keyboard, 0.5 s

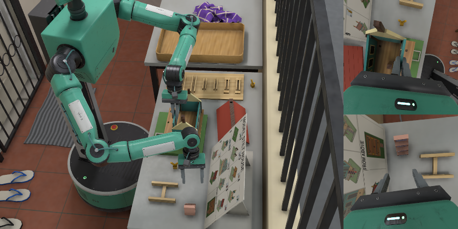R -36 1504 995, -1 93 -36, -100 0 2, 66. L -104 1421 1297, -6 93 -35, -99 0 16, 5. Base. Camera 1595, -6 74 67, 100 8 0

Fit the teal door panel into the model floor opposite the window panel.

L> f29 x5
